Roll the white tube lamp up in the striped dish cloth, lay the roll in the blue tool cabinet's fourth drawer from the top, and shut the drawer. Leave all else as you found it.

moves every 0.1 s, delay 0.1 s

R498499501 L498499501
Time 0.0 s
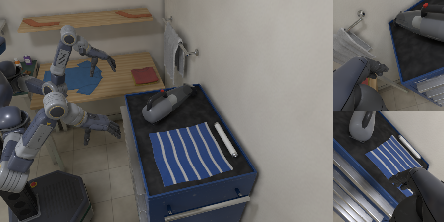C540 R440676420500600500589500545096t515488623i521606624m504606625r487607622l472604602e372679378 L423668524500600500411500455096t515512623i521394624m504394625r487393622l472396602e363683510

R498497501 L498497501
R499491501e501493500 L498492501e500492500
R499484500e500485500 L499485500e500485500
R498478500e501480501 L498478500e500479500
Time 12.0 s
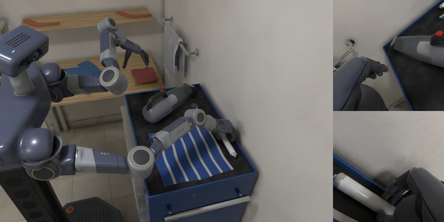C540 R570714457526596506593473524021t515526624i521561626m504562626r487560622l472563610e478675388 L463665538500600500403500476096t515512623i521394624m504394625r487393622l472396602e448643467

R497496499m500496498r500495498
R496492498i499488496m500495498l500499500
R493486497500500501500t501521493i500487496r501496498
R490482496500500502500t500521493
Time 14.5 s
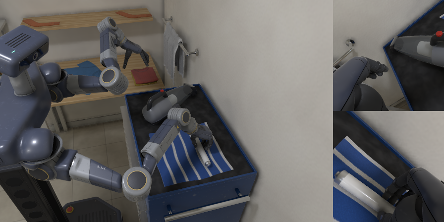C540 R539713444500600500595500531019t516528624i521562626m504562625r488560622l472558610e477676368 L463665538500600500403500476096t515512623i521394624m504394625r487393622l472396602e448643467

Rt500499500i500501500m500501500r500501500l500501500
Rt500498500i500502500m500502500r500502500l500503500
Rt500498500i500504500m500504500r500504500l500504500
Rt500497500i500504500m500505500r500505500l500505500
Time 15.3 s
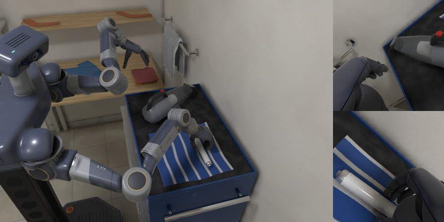C540 R539714445500600500595500531038t516520625i521573626m504572625r487572621l472571610e477676368 L463665538500600500403500476096t515512623i521394624m504394625r487393622l472396602e448643467

hold
Rt500501500
hold
R498495500
R499490500
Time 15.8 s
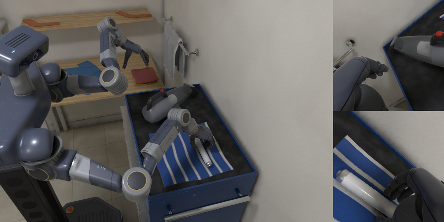C540 R539713445500600500595500531038t515520625i521574626m504573625r487574621l473575610e477676368 L463665538500600500403500476096t515512623i521394624m504394625r487393622l472396602e448643467

R502485500500501499500
R507482501500502500500t500501500i500498500r500497500l500498499
R515486503500503500500t500506499i500495499m500498499
R522493505500504500500t500503500i500497500m500497500l499499500e504488520
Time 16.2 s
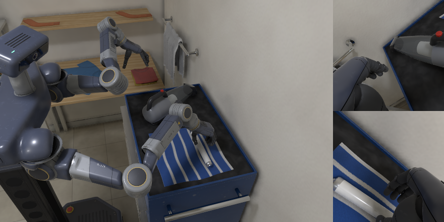C540 R542707445500600500596500529037t515521625i521572626m504573625r487572621l473574609e478673370 L463665537500600500403500476096t515512623i521394624m504394625r487393622l472396602e448643467

R523502506500503500500t500507499i500496499m500498500l499500500
R521509505500502499500t500499500i500501500
R515514503i500501500
R509516502
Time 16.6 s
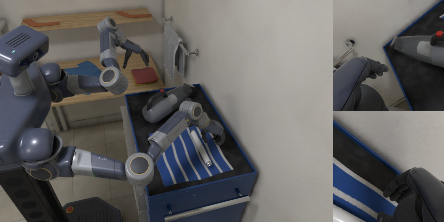C540 R552709447500600500597500526030t515525624i521569625m504571625r487571621l472573609e479671378 L463665538500600500403500476096t515512623i521394624m504394625r487393622l472396602e448643467

R503514500
R499511500
R499507500
R499503500
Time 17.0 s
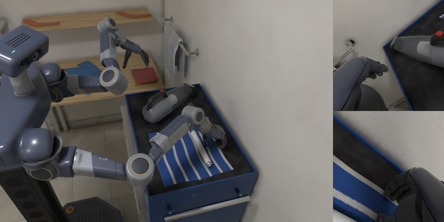C540 R554715448500600500597500525032t515523624i521570625m504571625r487571621l472573609e479674380 L463665537500600500403500476096t515512623i521394624m504394625r487393622l472396602e448643467

R499501500
hold
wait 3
R498500499
hold
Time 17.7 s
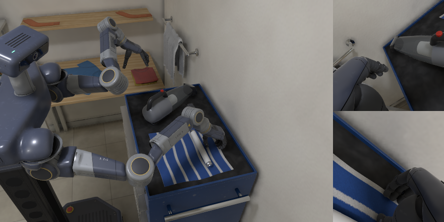C540 R554716448500600500597500525032t515523624i521570625m504571625r487571621l472573609e479674380 L463665538500600500403500476096t515512623i521394624m504394625r487393622l472396602e448643467

R499500499
R499500500t500503500i500496500m500496500r500496500l500495500
Rt500504500i500495500m500495500
Rt500504500i500495500m500495500r500496500l501495500
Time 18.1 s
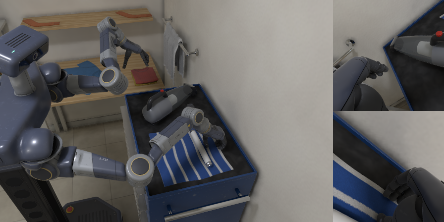C540 R554716448500600500597500525029t515525624i521569625m504569625r487569621l472571609e479675380 L463665538500600500403500476096t515512623i521394624m504394625r487393622l472396602e448643467

Rt500504500i500495500m500495500r500496500l501495500
Rt500503500i500495500m500495500r500496500l500495500
Rt500503500i500495500m500495500r500496500l500495500
Rt500504500i500495500m500495500r500495500l500496500
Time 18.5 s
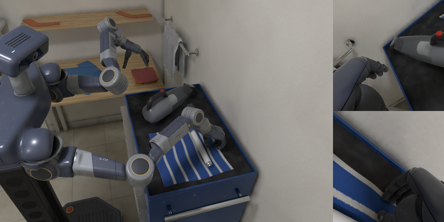C540 R554716448500600500597500525018t515529624i521562626m504562625r487564621l472564609e479675380 L463665538500600500403500476096t515512623i521394624m504394625r487393622l472396602e448643467

Ri500494500m500495500l500495500
Rt500504500i500494500m500495500r500495500l500496500
Rt500504500i500494500m500495500r500495500l500495500
Rt500504500i500494500m500495500r500495500l500495500
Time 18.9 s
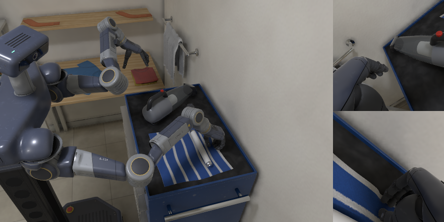C540 R554716448500600500597500525007t515533624i521556626m504556625r487558621l472559609e479675380 L463665538500600500403500476096t515512623i521394624m504394625r487393622l472396602e448643467

Rt500504500i500494499m500495500r500495500l500495500
Rt500504500i500493498m500495500r500495500l500495500
Rt500504500m500494500r500495500l500495500
Rt500505500r500495500l500496500
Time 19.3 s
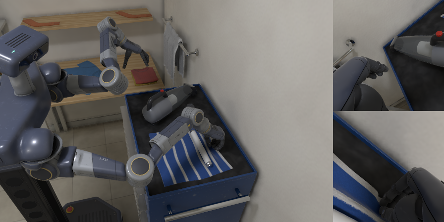C540 R554716448500600500597500525000t515537624i521549625m504550625r487552622l472552609e479675380 L463665538500600500403500476096t515512623i521394624m504394625r487393622l472396602e448643467

Rt500506500r500496500
Rt500506500
Rt500508499
Rt500507499i499500500
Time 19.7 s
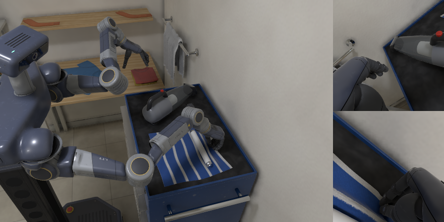C540 R554716448500600500597500525000t515540626i522549625m504547626r487547622l472549609e479674380 L463665538500600500403500476096t515512623i521394624m504394625r487393622l472396602e448643467

Rt501512495i499495498m500497498
Rt502519492i499490496m501495497
Rt503523489i499486494m501494496
hold
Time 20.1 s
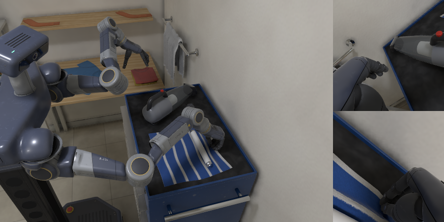C540 R554716448500600500597500525000t514544624i522550626m504546625r487547622l472549609e479675380 L463665538500600500403500476096t515512623i521394624m504394625r487393622l472396602e448643467

R497497499i497487495
R495493499t502518492i495489496
R493486498
R490481497
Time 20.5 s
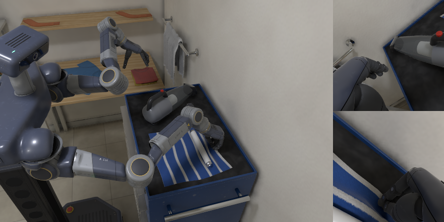C540 R553714447500600500597500525000t514547623i524548625m504546625r487547622l472549609e479674379 L463665538500600500403500476096t515512623i521394624m504394625r487393622l472396602e448643467

R484481496e500492489
R479483494e500492486
R475487493
R473490493t501496501i497502500m500504500r500504500l501504500
